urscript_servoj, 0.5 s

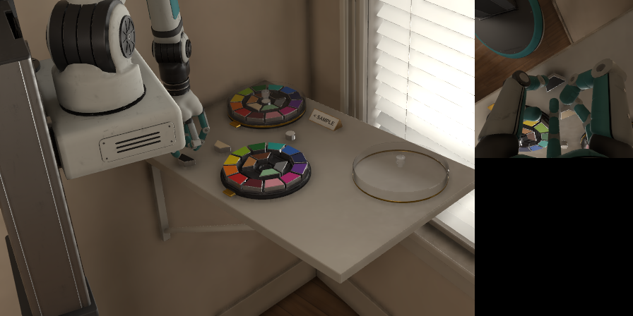R joints -58 52 118 0 10 34, 278 350 46, 0 0 -100, 91 41 0, 32, tips 0 -28 147, 26 -9 108, 13 18 147, -13 18 146, -25 -9 108. Torso joints 874. Base. Camera -103 -1139 956, 27 80 -53, 93 -37 -8
servoj([-1.0130, 0.9023, 2.0638, -0.0029, 0.1758, 0.5931])
rq_move(203)
set_thumb([0.000, -0.028, 0.147])
set_index([0.026, -0.009, 0.108])
set_middle([0.013, 0.018, 0.147])
set_ring([-0.013, 0.018, 0.146])
set_little([-0.025, -0.009, 0.108])
set_torso([0.874])
set_base([0.000, 0.000, 0.0000])

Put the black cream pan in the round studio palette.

servoj([-1.0117, 0.9366, 2.0443, 0.0180, 0.1614, 0.5809])
set_index([0.026, -0.009, 0.109])
set_middle([0.013, 0.019, 0.146])
set_ring([-0.013, 0.018, 0.147])
set_little([-0.026, -0.008, 0.109])
set_base([0.000, 0.000, 0.0001])
